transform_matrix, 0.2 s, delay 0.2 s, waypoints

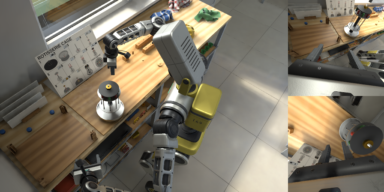R 462 -33 278, 0 0 -100, -49 87 0, 36. L 312 460 252, 53 -62 -57, -76 -65 0, 80. Base. Camera -11 722 1276, 20 -55 -81, -90 -42 7
right matrix: -0.872 -0.489 -0.003 0.462 -0.489 0.872 -0.001 -0.033 0.003 0.001 -1.000 0.278; gripper: 0.036
left matrix: 0.368 -0.763 0.531 0.312 -0.440 -0.646 -0.624 0.460 0.819 -0.004 -0.574 0.252; gripper: 0.080
base: 0.000 0.000 0.000

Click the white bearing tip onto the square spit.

right matrix: -0.769 -0.639 0.001 0.488 -0.639 0.769 -0.007 -0.126 0.004 -0.006 -1.000 0.253
left matrix: 0.367 -0.766 0.527 0.312 -0.441 -0.642 -0.627 0.460 0.819 -0.003 -0.574 0.252
